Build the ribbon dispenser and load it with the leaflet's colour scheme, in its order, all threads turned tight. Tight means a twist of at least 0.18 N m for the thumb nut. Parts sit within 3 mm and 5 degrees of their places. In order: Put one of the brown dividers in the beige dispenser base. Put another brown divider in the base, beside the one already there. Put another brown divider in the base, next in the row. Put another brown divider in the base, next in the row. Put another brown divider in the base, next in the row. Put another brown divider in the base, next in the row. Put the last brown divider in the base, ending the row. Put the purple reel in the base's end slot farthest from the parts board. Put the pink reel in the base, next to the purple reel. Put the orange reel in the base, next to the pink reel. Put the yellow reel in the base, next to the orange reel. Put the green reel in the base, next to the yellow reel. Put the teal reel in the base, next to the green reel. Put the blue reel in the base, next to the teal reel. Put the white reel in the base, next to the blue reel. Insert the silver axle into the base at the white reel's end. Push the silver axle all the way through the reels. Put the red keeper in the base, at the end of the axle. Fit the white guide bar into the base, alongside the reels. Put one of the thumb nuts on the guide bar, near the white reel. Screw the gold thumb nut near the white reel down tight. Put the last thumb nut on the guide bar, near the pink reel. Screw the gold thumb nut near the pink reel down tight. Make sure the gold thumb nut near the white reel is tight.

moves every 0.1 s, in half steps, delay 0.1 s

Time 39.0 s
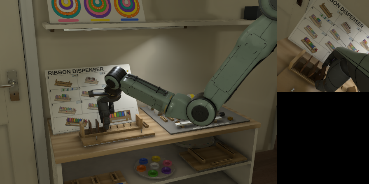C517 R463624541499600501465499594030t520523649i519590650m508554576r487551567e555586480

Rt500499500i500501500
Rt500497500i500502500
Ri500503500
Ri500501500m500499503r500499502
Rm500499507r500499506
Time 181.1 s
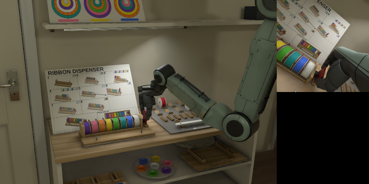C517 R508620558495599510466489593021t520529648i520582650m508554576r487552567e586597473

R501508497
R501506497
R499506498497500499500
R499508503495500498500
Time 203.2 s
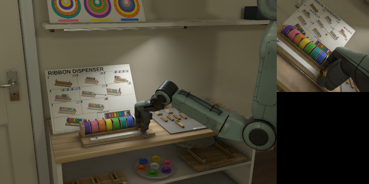C517 R503628538491598519456479587010t519535648i521576650m508552587r487549578e599599462

Rm500500496r500500496
Rm500500496r500500497
Rm500500496r500500497
Rm500500496r500501497
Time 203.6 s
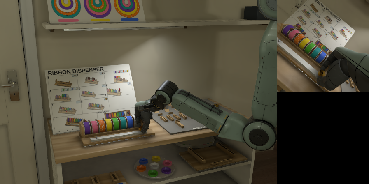C517 R503628538491598519456479587010t519535648i521576650m508552582r487549573e599599462

hold
Rt501510498m500500496r500501497
hold
Rm500501497r500501497
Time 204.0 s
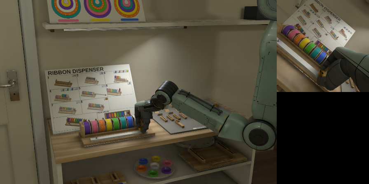C517 R503628538491598519456479587010t519535648i521576650m508552578r487550570e599599462

hold
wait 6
Rt501505499i501495499m500500501r500500501
Rt500496500i500504500m500500503r500499502
Rt498496500i502505500m500500504r500499503
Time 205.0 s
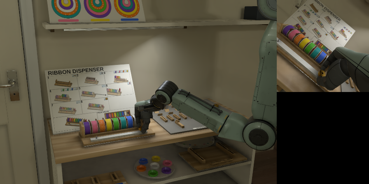C517 R503628538491598519456479587011t519535649i521576650m508553576r487551568e599599462

Rt492498500i507502500r500499503
Rt486503500i513497500m500500502r500500503
Rt484508500i514492500m500500502
Rt490509500i510492500r500500502
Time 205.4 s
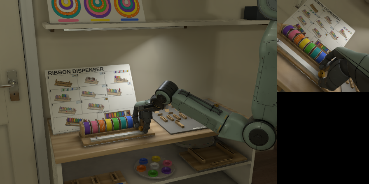C517 R503627538491598519456479587011t505535649i534576650m508553581r487550572e599599462

Rt499509500i502492499m500500502
Rt507511499i496490498
Rt509511499i493489497r500500501
Rt510507500i495493498m500500501
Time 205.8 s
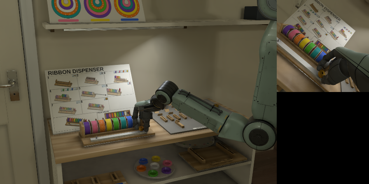C517 R504628538491598519456479587000t504543649i535567649m508553583r487549574e599599462

Rt510506500i496494498
Rt511506499i496495497
Rt512506498i495495497
Rt513507498i494495497m500500501r500500501
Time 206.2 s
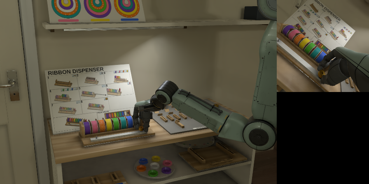C517 R504628538491598519456479587002t507540649i532570650m508553583r487550574e599599462

Rt513507498i493494497
Rt513509497i494492497
Rt512510497i494491497
Rt511511497
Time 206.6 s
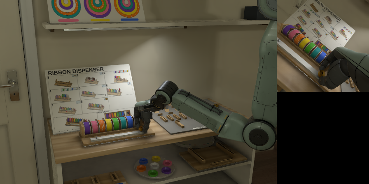C517 R503628538491598519456479587009t515536649i523575650m508553584r487550575e599599462

Rt505499500i498502500
Rt502496500i500505500
Rt500496500
Rt495498500i504503500
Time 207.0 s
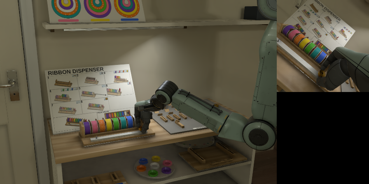C517 R503627538491598519456479587014t519533649i521578650m508553584r487550575e599599462

Rt489502500i511498500
Rt485507500i515494500
Rt487509500i513492500
Rt495509499i505492499
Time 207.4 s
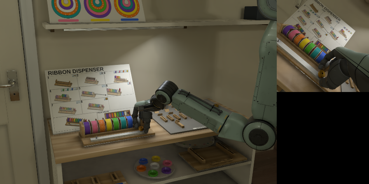C517 R503627538491598519456479587008t503537649i537574650m508553584r487550575e599599462

Rt503510499i497490498
Rt509511499i494488497
Rt511507500i495492498
Ri496494498
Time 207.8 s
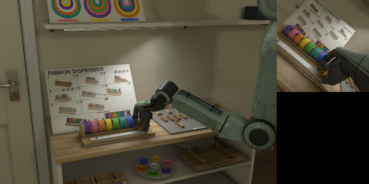C517 R504628538491598519456479587000t504543649i535567649m508553584r487550575e599599462

Rt510506499i495495497
Rt511506498i494495497
Rt512506498i494495497
Rt513507498i494494497
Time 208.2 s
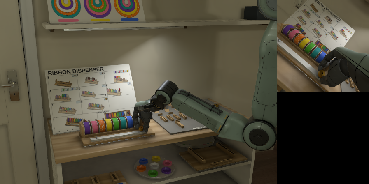C517 R503628538491598519456479587004t508539648i531571650m508553584r487550575e599599462

Rt513508498i494493497
Rt512510497i494492497
Rt511511497
Rt505499500i496501500
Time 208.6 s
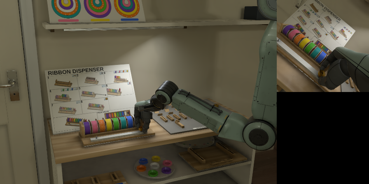C517 R503628538491598519456479587009t516536649i522575650m508553584r487550575e599599462

Rt503497500i498504500
Rt502495500i499505500
Rt499497500i503503500
Rt492500500i509500500
